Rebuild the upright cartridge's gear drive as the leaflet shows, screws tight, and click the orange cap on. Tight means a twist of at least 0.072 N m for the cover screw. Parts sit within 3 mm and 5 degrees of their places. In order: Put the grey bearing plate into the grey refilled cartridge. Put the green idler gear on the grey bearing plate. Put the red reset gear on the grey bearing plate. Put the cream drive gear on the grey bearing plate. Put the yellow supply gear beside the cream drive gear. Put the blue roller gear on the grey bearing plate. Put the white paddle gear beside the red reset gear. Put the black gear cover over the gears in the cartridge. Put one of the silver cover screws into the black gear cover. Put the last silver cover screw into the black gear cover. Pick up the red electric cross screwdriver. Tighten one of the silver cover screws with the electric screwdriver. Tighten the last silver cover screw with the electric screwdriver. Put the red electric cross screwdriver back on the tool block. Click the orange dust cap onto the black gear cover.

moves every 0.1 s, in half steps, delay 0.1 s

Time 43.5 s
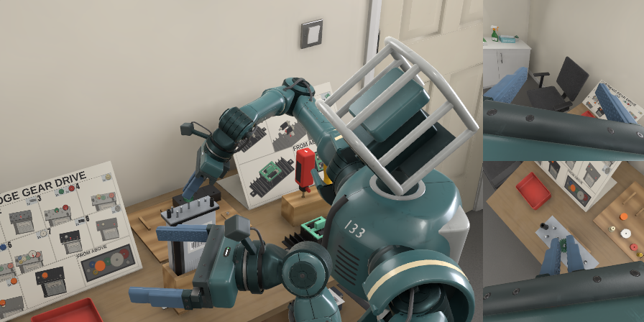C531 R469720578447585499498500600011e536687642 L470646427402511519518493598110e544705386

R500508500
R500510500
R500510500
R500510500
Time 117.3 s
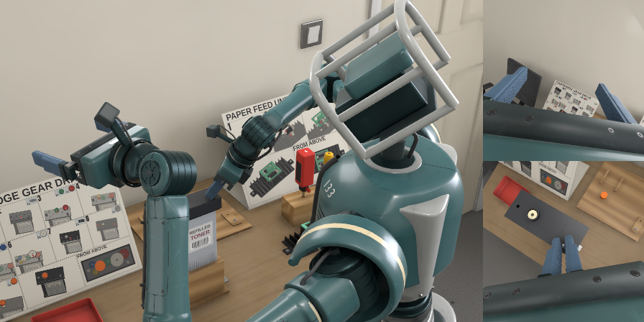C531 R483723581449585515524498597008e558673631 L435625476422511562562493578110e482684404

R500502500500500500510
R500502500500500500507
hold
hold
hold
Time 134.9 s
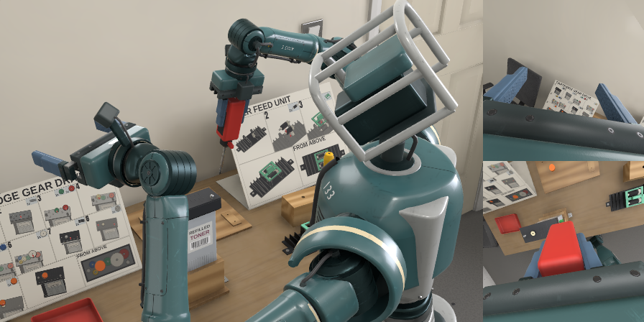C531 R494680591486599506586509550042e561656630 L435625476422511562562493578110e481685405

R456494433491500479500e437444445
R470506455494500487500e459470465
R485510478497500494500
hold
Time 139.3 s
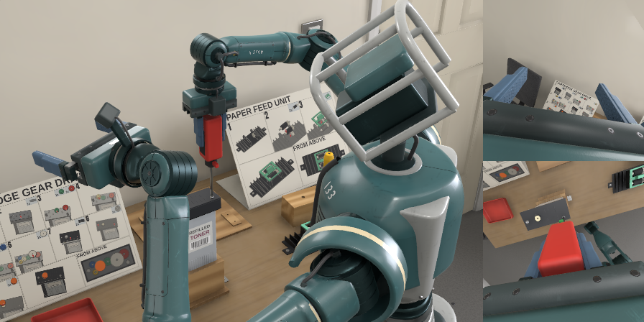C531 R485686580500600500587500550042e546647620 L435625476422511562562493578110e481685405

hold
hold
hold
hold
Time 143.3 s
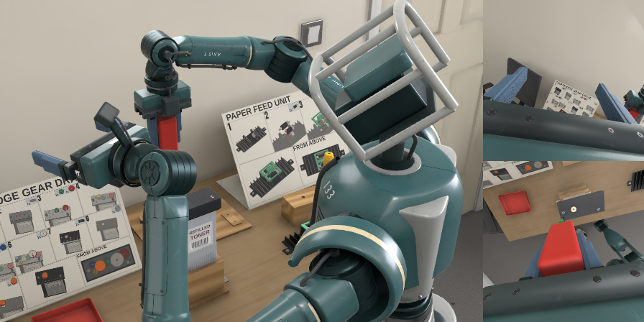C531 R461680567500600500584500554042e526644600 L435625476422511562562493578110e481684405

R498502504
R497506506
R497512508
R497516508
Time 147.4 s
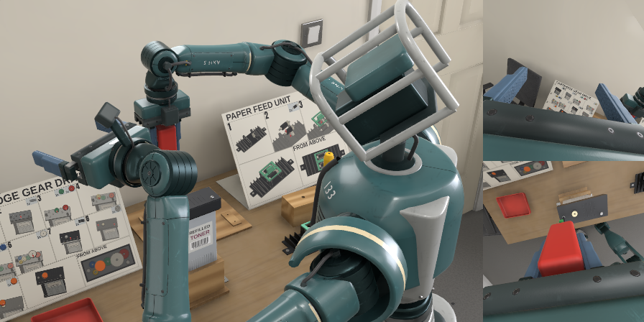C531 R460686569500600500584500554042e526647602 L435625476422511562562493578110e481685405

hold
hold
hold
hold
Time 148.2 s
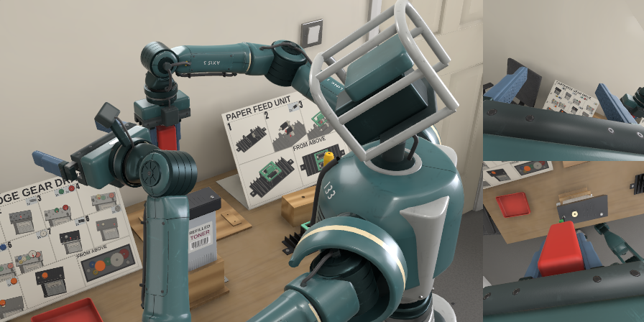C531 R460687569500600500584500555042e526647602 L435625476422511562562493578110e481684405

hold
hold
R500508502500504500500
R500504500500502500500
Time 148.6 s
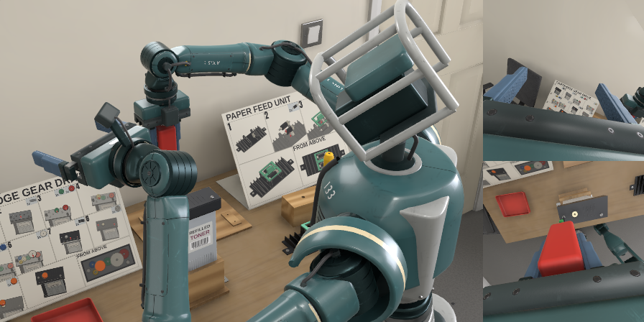C531 R460687569500600500583500556042e526647602 L435625476422511562562493578110e481685405

R498502500500500500500
R498498500
R500496500500500500500
R500494500
R500492500500498500500
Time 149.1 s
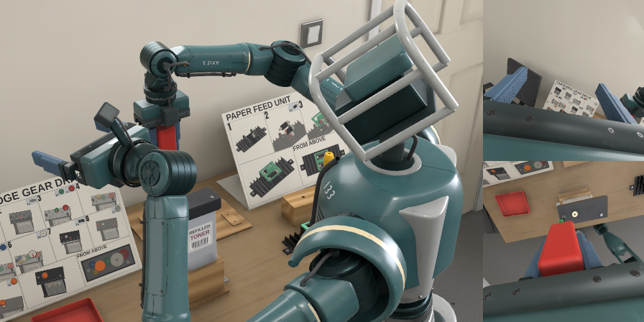C531 R460687569500600500583500556042e526647601 L435626476422511562562493578110e481685405

R500490500
hold
hold
hold
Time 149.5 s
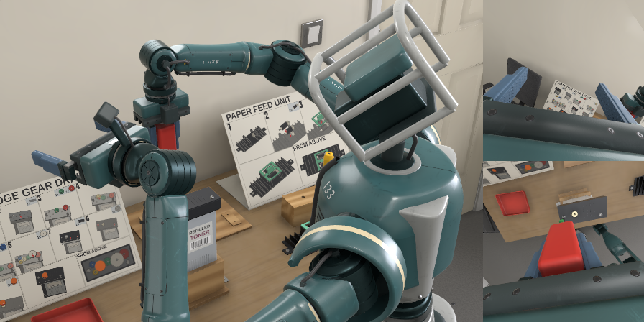C531 R460686569500600500582500557042e526647601 L435625476422511562562493578110e481684405

R502490502500500502500
R507480505
R521470524501500508500
R540470544502502516500
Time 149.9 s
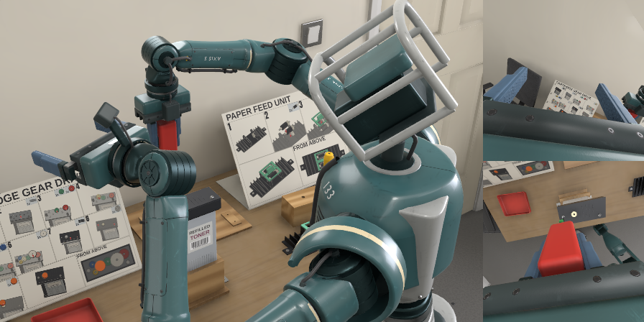C531 R462682571498600500582502557042e528645603 L435626476422511562562493578110e481684405

R559484567505502524500
R568500580507502525500e603504588
R573516584509504525500
R572522582511504525500
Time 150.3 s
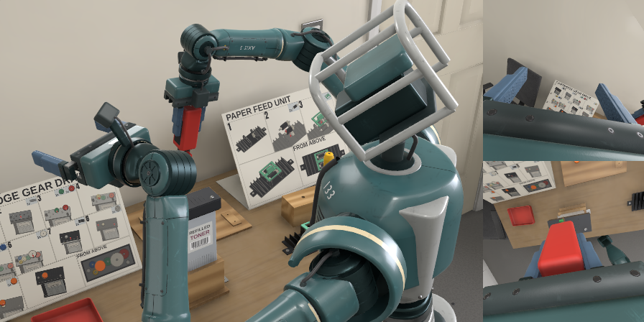C531 R475682586479598506582514556042e549646621 L435625476422511562562493578110e481685405

R572526582515504522500
R575528584516504518500
R575532584516504514500
R575534584515504508500
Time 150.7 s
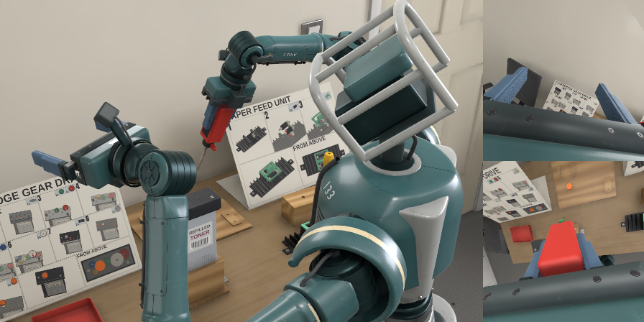C531 R488687602467593516581520555042e566653630 L435625476423511562562493578110e481685405

R574536582514504502500
R576538581514506498500
R578542579509506493500
R578544579507506489500
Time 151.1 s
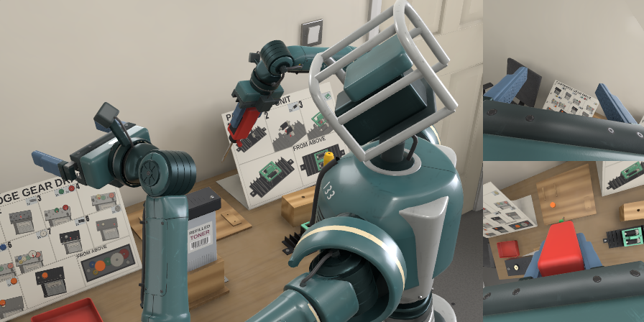C531 R506697621467591526583515554042e592666635 L435625476422511562562493578110e481685405

R578544577502506486500
R580546575498506482500
R579548573491504479500
R579550571487504479500
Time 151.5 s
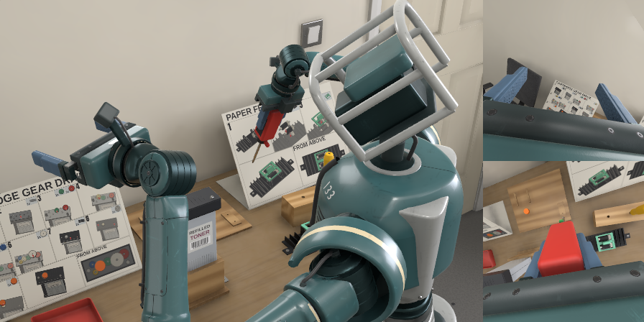C531 R523707637479594526586505551042e607674633 L435625476422511562562493578110e481685405

R577552569483504480500
R575556567481504480500
R572560564477504481500e527516487
R568564558478502485500e519514490
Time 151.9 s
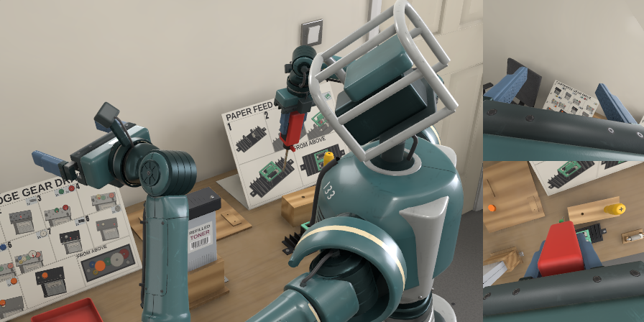C531 R539719651493599512588500548042e615677629 L435625476422511562562493578110e481685405

R554568546480502488500e511512493
R538566534485502492500
R518550518491502495500
R507530505
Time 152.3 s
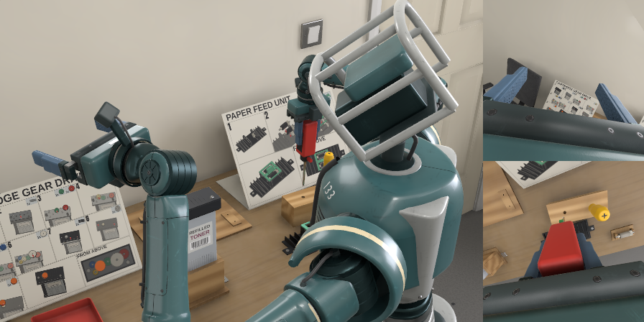C531 R548732659500600500588500547042e617679629 L435625476422511562562493578110e481685405

R500510500
hold
R500498500
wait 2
R498504500
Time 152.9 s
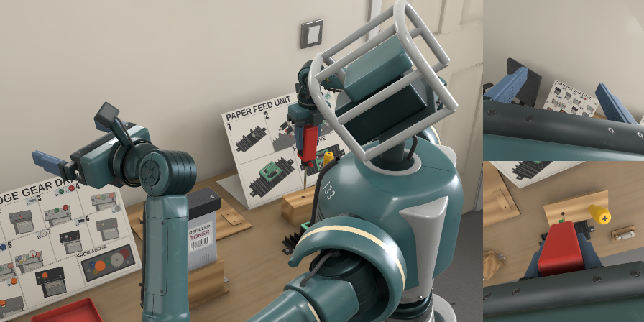C531 R548735659500600500588500547042e617679629 L435626476422511562562493578110e481685405

R498512502
R497524504
R497530504
R498534502
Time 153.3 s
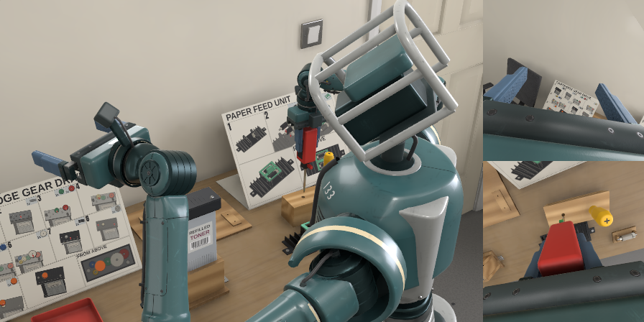C531 R547737660500600500588500547042e616679629 L435625476422511562562493578110e481685405

R498534502
R500544500
R500552500
R500552500
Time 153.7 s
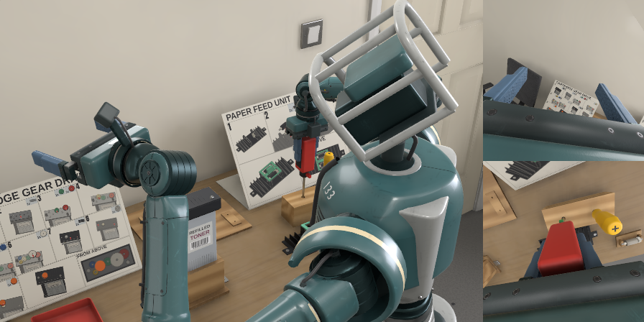C531 R547746660500600500588500547042e615678630 L435625476422511562562493578110e481685405

R500546500
R500530500
R500516500
hold
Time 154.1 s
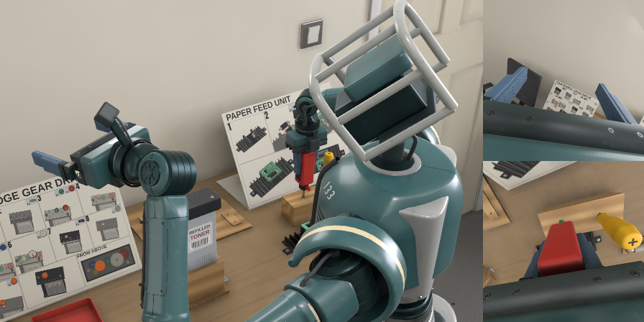C531 R547756660500600500588500547042e612678631 L435626476422511562562493578110e481685405

hold
hold
R500500500500500500520
hold
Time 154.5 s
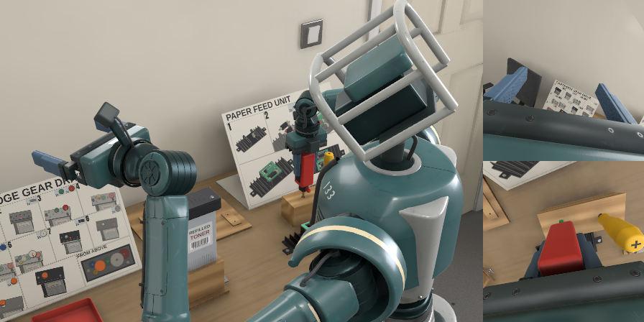C531 R547757660500600500588500547042e612678631 L435626476422511562562493578110e481685405

hold
hold
hold
hold
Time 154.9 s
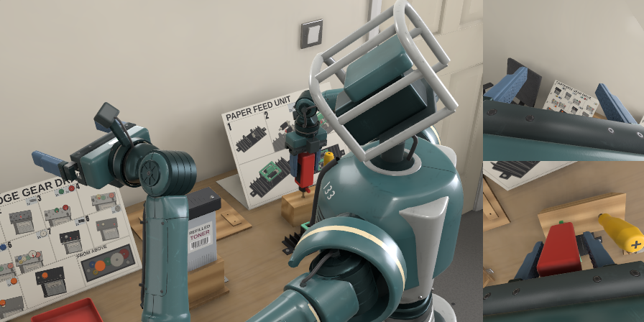C531 R547757660500600500588500547062e612678631 L435626476422511562562493578110e481685405

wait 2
R500484500
R500466500
R500442500
R500424500
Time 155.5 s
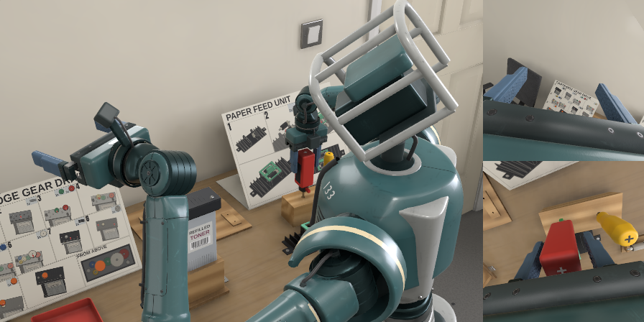C531 R547750660500600500588500547062e614678630 L435626476422511562562493578110e481685405

R492414499502498502500
R481418496506494503500
R455436491513490506500
R426460487519488510500
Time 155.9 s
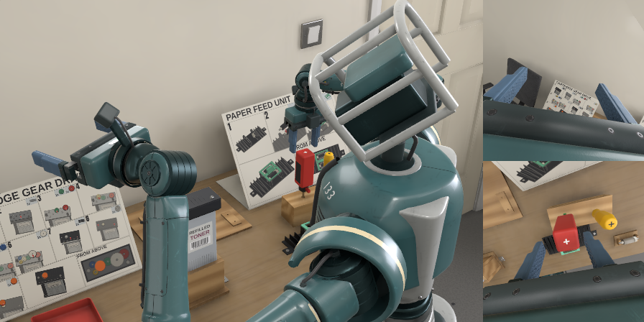C531 R544735660498600504587500549062e615678629 L435625476422511562562493578110e481685405

R405488481522486513500
R396512476522486515500
R396530476522486515500
R396538476520486516496e435486516
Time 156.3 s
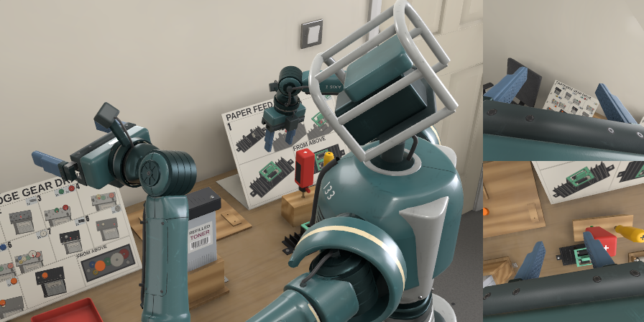C531 R525734656488597519582499558062e607675633 L435626476422511562562493578110e481685405

R398544476518484516500e431484514 Le503498494
R400546476518484516494
R403548478516486516500
R403552478512486515497
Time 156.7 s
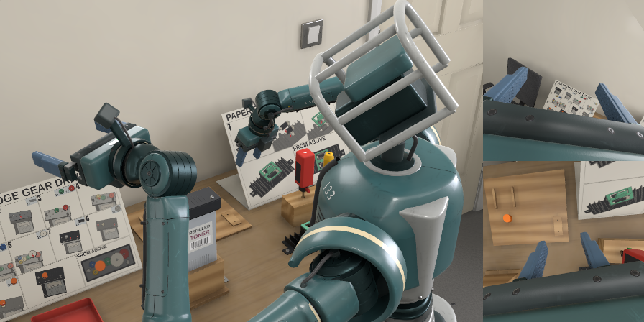C531 R503743651475592529575499566054e592673636 L435625476422511562562493578110e482684404

R405554477510484513500
R406556475509484511496
R408558475507486509500
R409560477507486507497e409522481
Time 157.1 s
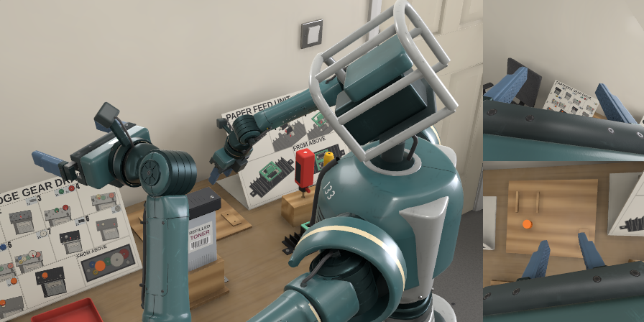C531 R484754646464588532567500574047e574675635 L435625476422511562562493578110e482684404

R411562477505484505500e412526474
R415564478505484505497e414536468 Le498502502
R417570478505486505500
R421574479504486503500
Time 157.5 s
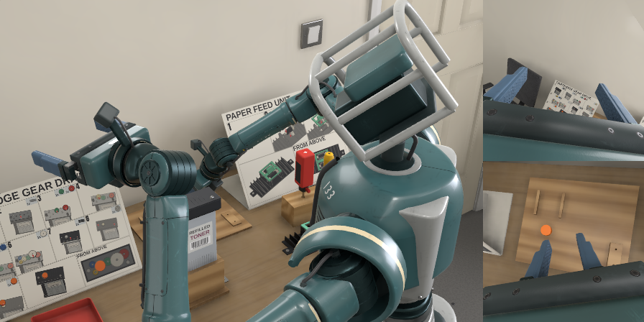C531 R463769640456585531558500582041e551683628 L435626476422511562562493578110e481684404

R433572482502486504500
R448568488502488504500
R469552494
R488534497502496502500
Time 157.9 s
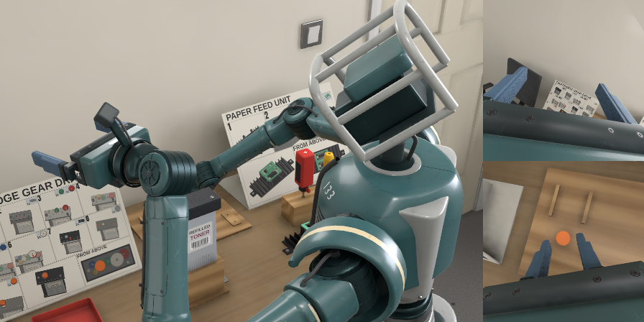C531 R452783636453583528551500586041e539694619 L435626476422511562562493578110e481684404

R498514502
R500504502500500502500
hold
hold
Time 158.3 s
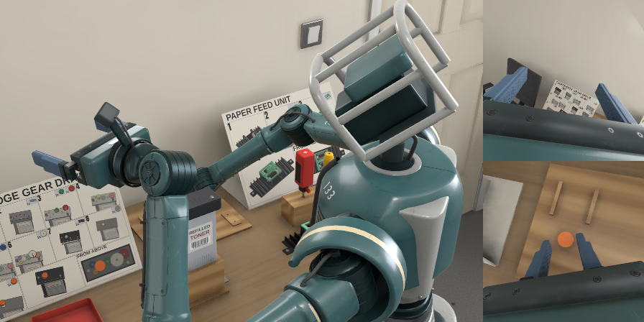C531 R451785637451583528551500586041e539695618 L435625476422511562562493578110e481684404

R497506504
R493510507
R489518507
R489522507
